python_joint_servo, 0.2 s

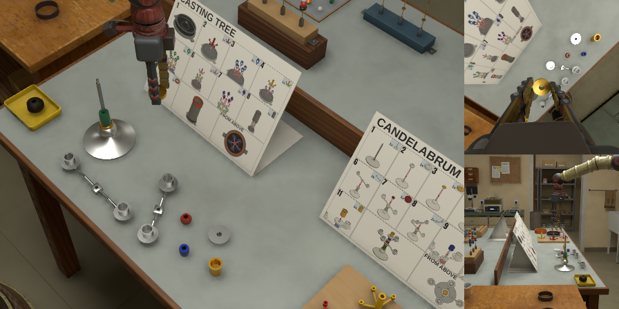R joints 21 26 20 64 0 69 17, 681 -252 301, 1 0 -100, -62 -79 -1, 38. Torso joints 245. Camera 201 -1184 1382, 37 50 -78, 81 -58 1
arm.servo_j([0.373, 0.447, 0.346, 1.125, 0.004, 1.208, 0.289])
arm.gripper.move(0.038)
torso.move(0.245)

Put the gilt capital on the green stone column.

arm.servo_j([0.307, 0.345, 0.385, 1.234, 0.007, 1.170, 0.415])
arm.gripper.move(0.025)
